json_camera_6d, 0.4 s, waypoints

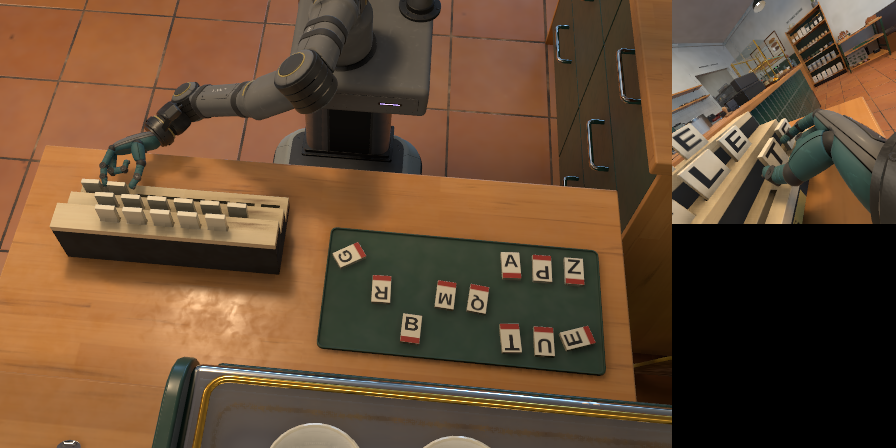R -410 -79 1532, -11 94 -33, -99 -9 6, 25, tips 13 14 104, 13 65 105, 5 37 55. Base. Camera 1334, -1 -51 -86
{"arm": {"position": [-0.410, -0.079, 1.532], "rotation": [-0.030, -0.339, -0.940, -0.994, -0.091, 0.065], "gripper": 0.025, "thumb": [0.013, 0.014, 0.104], "index": [0.013, 0.065, 0.105], "middle": [0.005, 0.037, 0.055]}, "base": [0.000, 0.000, 0.000]}

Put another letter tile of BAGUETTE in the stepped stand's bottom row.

{"arm": {"position": [-0.358, -0.110, 1.540], "rotation": [-0.071, -0.349, -0.935, -0.943, -0.281, 0.176], "gripper": 0.024, "thumb": [0.013, 0.014, 0.104], "index": [0.013, 0.065, 0.105], "middle": [0.005, 0.037, 0.061]}, "base": [0.000, 0.000, 0.000]}
